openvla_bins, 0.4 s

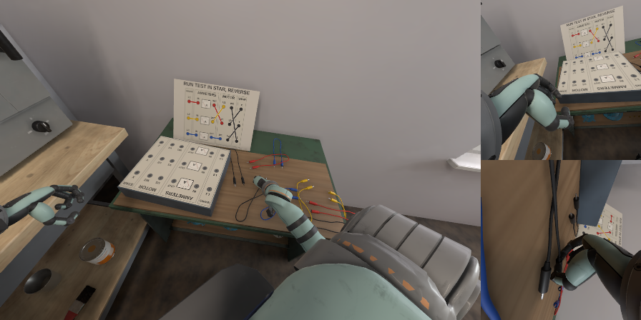R 107 98 726, 37 4 93, -80 -49 34, 1, tips 15 29 89, 17 49 92, 6 37 56. L -371 113 374, 37 51 78, 29 73 -62, 12, tips 14 -22 90, 14 -57 92, 6 -37 62. Base. Head -36 41. Camera 612, 9 -66 -75

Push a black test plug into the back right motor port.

128 128 128 128 128 128 0 128 128 128 128 127 128 128 128 127 128 128 128 128 128 128 36 128 128 128 128 128 128 128 128 128 128 128 128 128 128
